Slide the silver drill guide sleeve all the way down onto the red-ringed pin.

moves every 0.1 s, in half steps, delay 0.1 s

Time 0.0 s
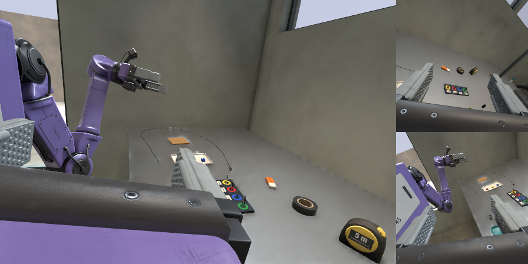C515 R486513283481507598597516518094e432518176 L472508418598513484490462408094e415571381

hold
R500504500 L500504500
R500514500e500514500 L500514500e500514500
R500530500e500532500 L500530500e500530500
R500548500e500548500 L500548500e500548498
R500564500e500556500 L500564500e496558492
R500568500e500558500 L500568500e496562490
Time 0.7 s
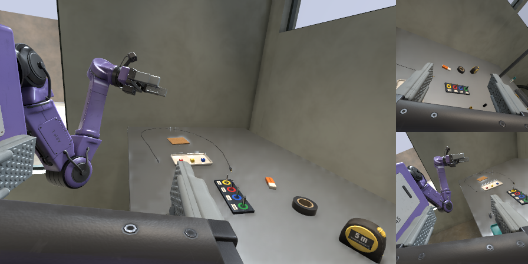C515 R486517283481507598597516518094e432521176 L472512418598513484490462408094e414575381

R500564500e500560500 L500566500e498560494
R500562500e500560500 L500562500e498560496
R500560500e500558500 L500560500e500558498
R500558500e500558500 L500558500e500558500
R500556500e500558500 L500556500e500558502
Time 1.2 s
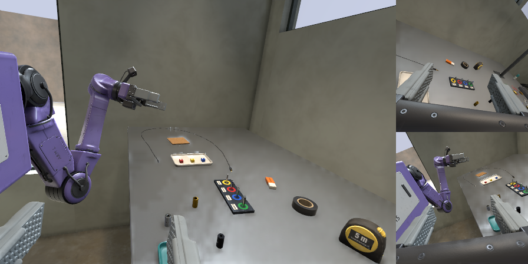C515 R486528283481507598597516518094e431533176 L472523418598513484490462408094e414587380

R500558500e500558500 L500558500e500558502
R500558500e500558500 L500558500e500558502
R500558500e500558500 L500558500e500558502
R500550500e502558500 L500550500e502556508
R500538500e502550500 L500538500e506548514
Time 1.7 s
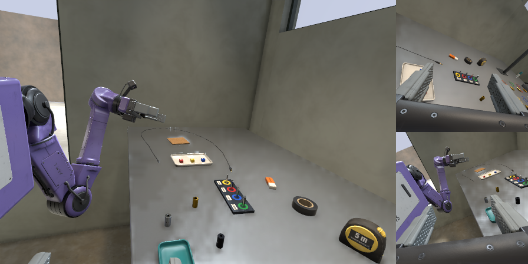C515 R486541283481507598597516518094e431544176 L472536418598513484490462408094e414598380

hold
hold
hold
hold
hold
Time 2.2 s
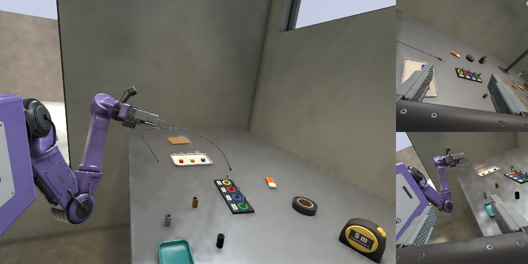C515 R486546283481507598597516518094e432550176 L472540418598513484490462408094e415604382

hold
L498500502
L496498506502498502500
L494496510504498504500e481498526
L494494514508496508500e469498541
L492492516510496510500e459494553
L492488518512496512500e454490563
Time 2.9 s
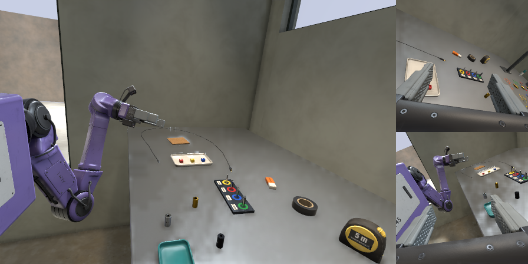C515 R486546283481507598597516518094e432550176 L472540419598515486492464407094e413604384

L492484520514496512500e448484571
L492482520514496514500e440476579
L494478518516496516500e434466588
L496474514518498518500e430454594
L500470508520498520500e428440600
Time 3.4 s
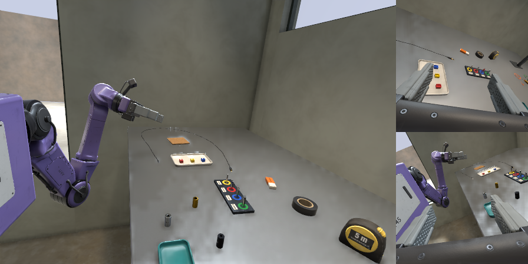C515 R486546283481507598597516518094e432550176 L471537423597523490497471404094e402600398

L506466502520500520500e426426602
L512464492523500521500e428412602
L520466482523504523500e434396600
L525468469523506525500e442380595
L533472457521508526500e452366589
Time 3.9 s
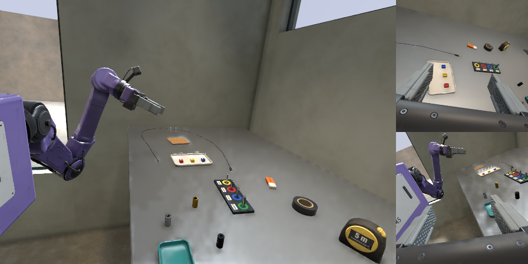C515 R486546283481507598597516518094e432550176 L472531423592539495501486401094e388586418

L541476445521510528500e466354583
L546484433519510528500e482344572
L552494419517512530500e495340562
L554506409515514532500e515334548
L556518397515516532500e533334535
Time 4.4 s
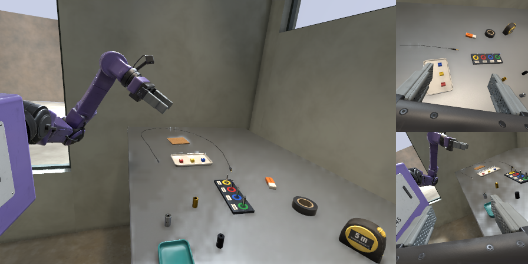C515 R486546283481507598597516518094e432550176 L479526413582556496496499400094e381558434

L553530389513516534500
L551544381511516534500
L545554375509516534500
L537566373507516534500
L527574373507516534500e593382472
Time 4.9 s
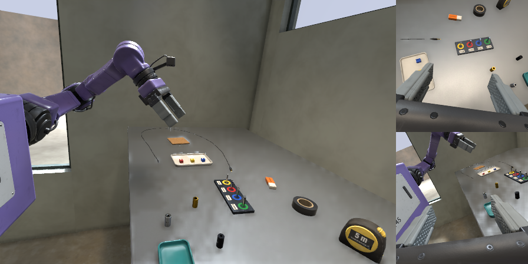C515 R486546283481507598597516518094e432550176 L490532392567574494485506401094e391526439

L517580376505516534500
L507584378505514534500
L499586382503512532500
L491584390503510530500e593438448
L486580398501510528500e585450446
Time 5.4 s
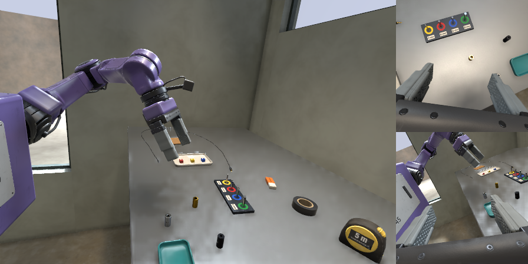C515 R486546283481507598597516518094e432550176 L494548368547588493475505403094e410505432

L482574410501508526500e577458446
L480566422501508522500e569470450
L478558434500506520500e559478457
L479548446500506516500
L481538456500504514500
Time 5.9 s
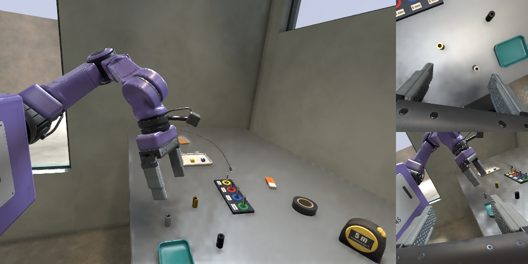C515 R486546283481507598597516518094e432550176 L491562350531595492469502405094e425497422

L487528468
L492518480
hold
hold
hold
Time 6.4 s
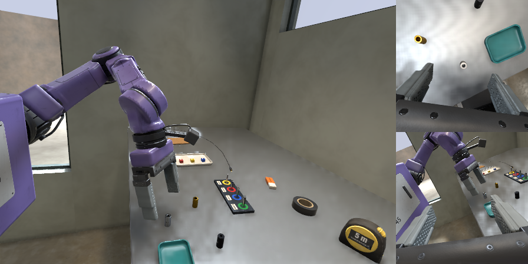C515 R486546283481507598597516518094e432550176 L488568344525596492468500405094e431496418

hold
L506512498500500502460
L512526496500500502460
L518542494500500502461
L520548494
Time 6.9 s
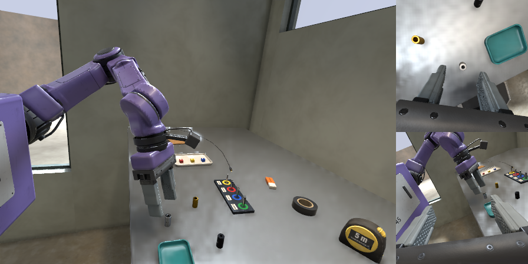C515 R486546283481507598597516518094e432550176 L489570343524597492468500405049e432496417

L516548494
L512540494
L506528496500500500500
hold
hold
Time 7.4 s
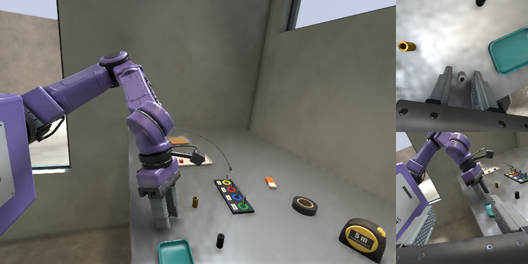C515 R486546283481507598597516518094e432550176 L492578342524597492468500405034e437499415

hold
hold
L500500500500500500466
hold
hold
hold
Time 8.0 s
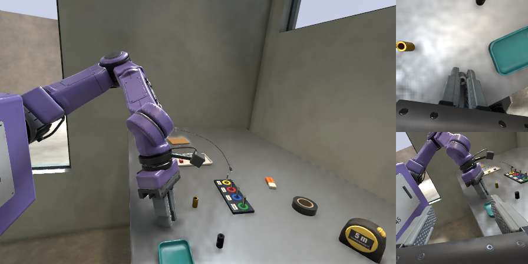C515 R486546283481507598597516518094e432550176 L492578342524597492468500405013e437499415

L500490500
L500470502
L508446510500498500500e480480500
L523424525500496500500e470476505
L545426547500492500500
L568446572500490500500
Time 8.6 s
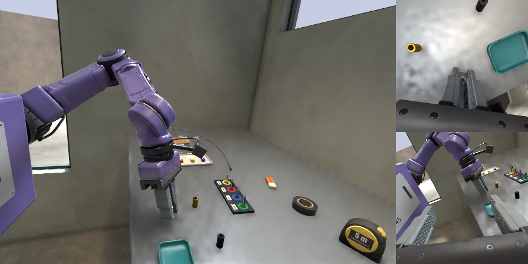C515 R486546283481507598597516518094e432550176 L493572343524597492468500405013e435497416

L586474592500488500500
L597492606500486500500
L599500610502486500500
L601502612502486500500
L599502610502486498500
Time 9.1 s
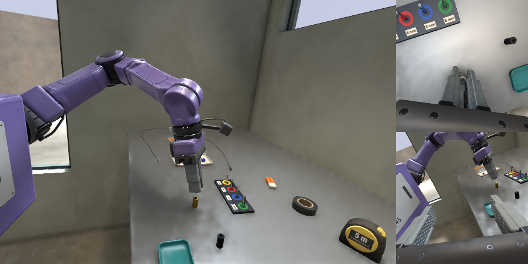C515 R486546283481507598597516518094e432550176 L508565360524597493476499403013e433499418

L597504608502486498500
L586504596500488498500e524514491
L570504578
L547502553
L527500527
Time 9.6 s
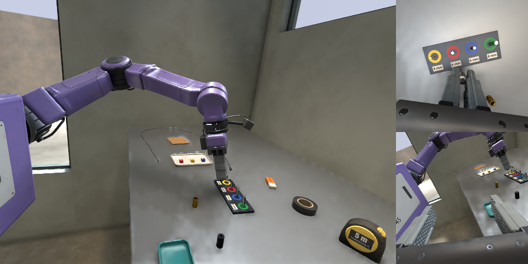C515 R486546283481507598597516518094e432550176 L526566380524597495484499401013e437502418

hold
hold
hold
hold
L516502498502498500500
L530504495
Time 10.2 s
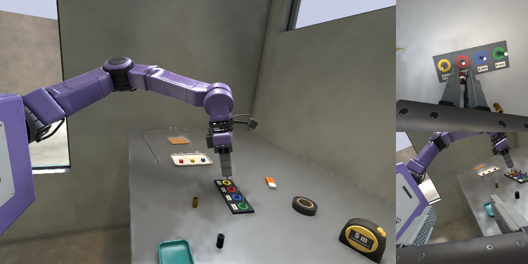C515 R486546283481507598597516518094e432550176 L529566383525597496484500401013e438503417

L534510495
L526514495
L514514498500500500500
L506510500
L502506500
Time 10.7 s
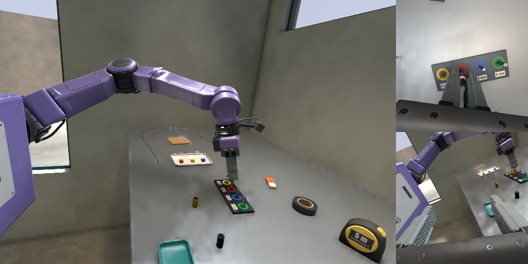C515 R486546283481507598597516518094e432550176 L534568382525597497485500401013e442504414

L500506500
L500506500
L500506500
L500506500
L500508502
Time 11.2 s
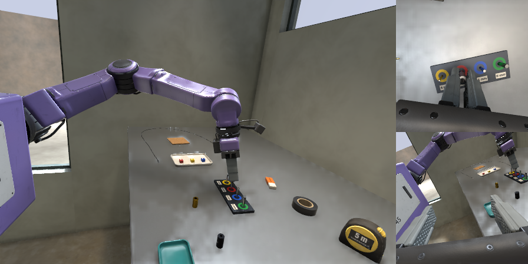C515 R486546283481507598597516518094e432550176 L534569382525597497485500401013e443505414

hold
L500504502
hold
hold
L500510500
L500522500
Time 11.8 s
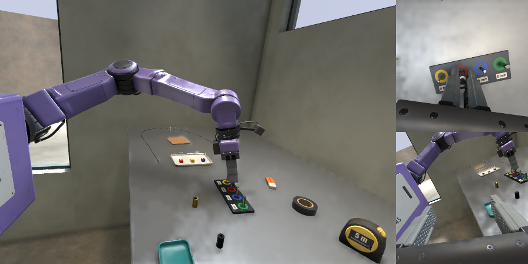C515 R486546283481507598597516518094e432550176 L534570382525597496485500401013e443505414

L500532502
L500534502
L500530502
L500526502
hold
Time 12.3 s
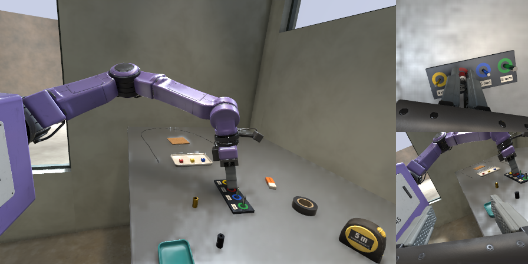C515 R486546283481507598597516518094e432550176 L534575382525597496485500401013e444507415

hold
hold
hold
L498506500500500500515
hold
L500504500
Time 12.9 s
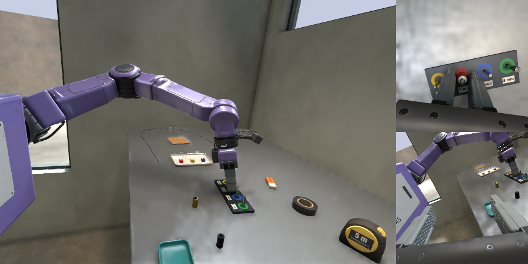C515 R486546283481507598597516518094e432550176 L534577382525597496485500401028e444508415

hold
L500492500
L500478500
L498452500
L492426502
L480408504
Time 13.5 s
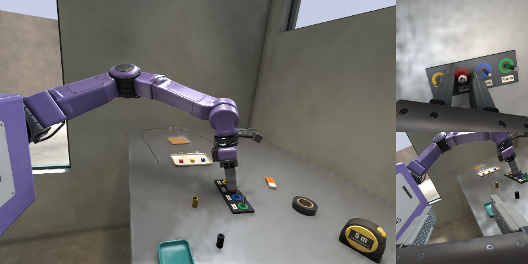C515 R486546283481507598597516518094e432550176 L534575383525597496485500401028e443507415

L462406507
L452416507
L454434507
L466456505500500502500
hold
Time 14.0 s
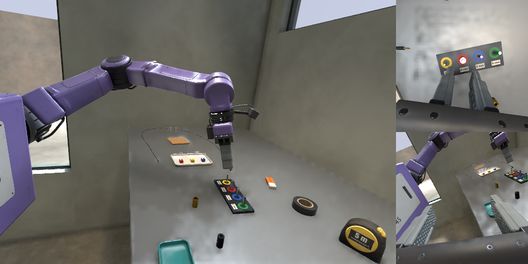C515 R486546283481507598597516518094e432550176 L528558384526597496485500401028e436501417

hold
L498498500
hold
hold
hold
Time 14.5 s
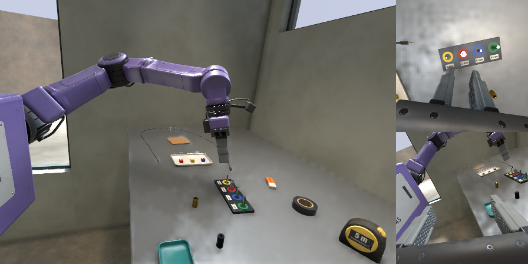C515 R486546283481507598597516518094e432550176 L526555384525597496485500401028e435500418

hold
hold
hold
hold
hold
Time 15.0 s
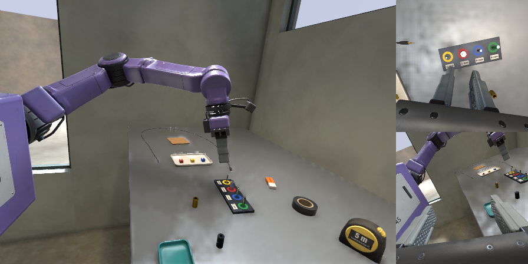C515 R486546283481507598597516518094e432550176 L526555384525597496485500401028e435500418

done
